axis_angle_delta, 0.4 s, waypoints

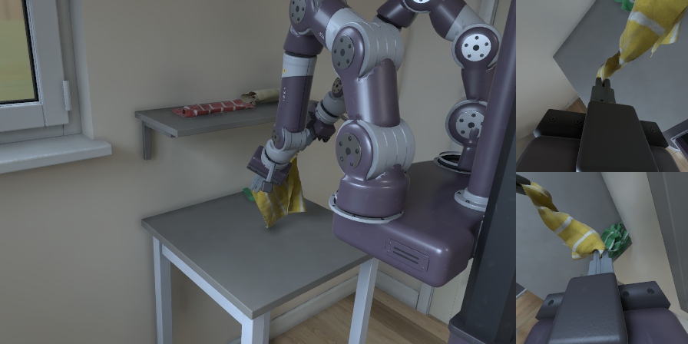R 470 -74 1053, 60 6 -80, 75 -36 55, 3. L 455 95 973, 61 -15 -78, -70 -57 -44, 2. Base. Camera -332 803 1407, 70 -63 -35, -66 -75 5

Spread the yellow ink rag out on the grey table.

right position: 1.5 -0.3 -1.9; rotation: -0.92 -0.30 0.26 1.7; gripper: 0.0
left position: 2.2 1.8 3.7; rotation: 0.72 0.02 -0.70 12.5; gripper: 0.0
base: 0.0 0.0 0.0
